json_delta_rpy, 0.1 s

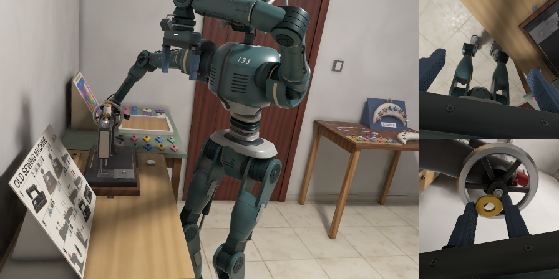R 288 -519 185, 63 77 5, -47 34 81, 34. L 414 44 486, 0 0 -100, 0 -100 0, 110. Base. Camera 1144 810 641, -73 -61 -32, -67 73 13

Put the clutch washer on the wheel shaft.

{"right": {"position": {"x": 0.0, "y": 2.0, "z": 2.3}, "rotation": {"roll": 1.7, "pitch": 0.7, "yaw": -1.4}, "grip": 0.22}}
